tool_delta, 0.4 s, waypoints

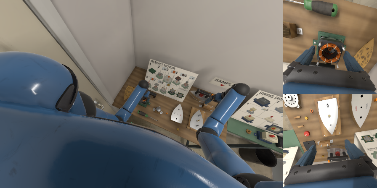R 539 696 267, 0 100 0, -92 0 40, 94. L 16 825 381, 0 100 0, -91 0 41, 94. Base. Camera 903, 0 89 46, 100 0 0

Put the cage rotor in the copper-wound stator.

R538599514500500487442 L525532434500500525500 B500500500
